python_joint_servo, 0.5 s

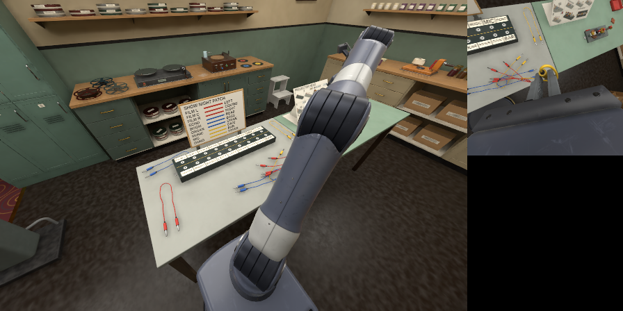R joints 68 35 38 11 74 -66, 334 -575 492, 37 -43 -82, -11 -90 42, 13. Torso joints 584. Base. Head -31 45. Camera 10 109 762, 60 -37 -71, -52 -85 0
arm.servo_j([1.188, 0.610, 0.658, 0.186, 1.295, -1.158])
arm.gripper.move(0.013)
torso.move(0.584)
base.move(0.000, 0.000, 0.000)
head.move(-0.549, 0.787)

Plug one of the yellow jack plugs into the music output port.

arm.servo_j([1.128, 0.669, 0.523, 0.016, 1.486, -1.381])
arm.gripper.move(0.000)
